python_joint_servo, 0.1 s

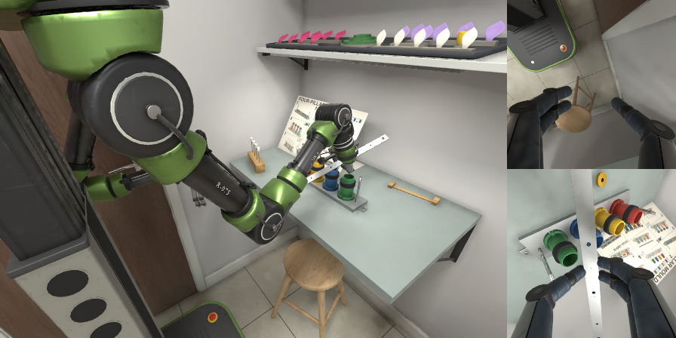R joints -10 25 99 -15 -104 -64, 682 -90 1040, 52 45 -73, 6 83 55, 14, tips 0 -16 145, 12 15 146, -12 15 147. L joints -8 -39 133 -41 -77 -104, 271 270 860, 10 3 -99, 46 89 7, 56, tips 0 37 145, 12 -36 147, -12 -37 147. Torso joints 665. Base. Camera 51 -568 1484, 43 74 -52, 84 -54 -8
right.servo_j([-0.181, 0.434, 1.730, -0.265, -1.817, -1.123])
right.gripper.move(0.014)
right.move_thumb(0.000, -0.016, 0.145)
right.move_index(0.012, 0.015, 0.146)
right.move_middle(-0.012, 0.015, 0.147)
left.servo_j([-0.146, -0.681, 2.319, -0.717, -1.340, -1.812])
left.gripper.move(0.056)
left.move_thumb(0.000, 0.037, 0.145)
left.move_index(0.012, -0.036, 0.147)
left.move_middle(-0.012, -0.037, 0.147)
torso.move(0.665)
base.move(0.000, 0.000, 0.000)

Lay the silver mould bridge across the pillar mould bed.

right.servo_j([-0.186, 0.445, 1.718, -0.274, -1.812, -1.164])
right.gripper.move(0.000)
right.move_thumb(0.000, 0.007, 0.133)
right.move_index(0.012, -0.006, 0.136)
right.move_middle(-0.012, -0.007, 0.138)
left.gripper.move(0.057)
left.move_middle(-0.012, -0.036, 0.147)
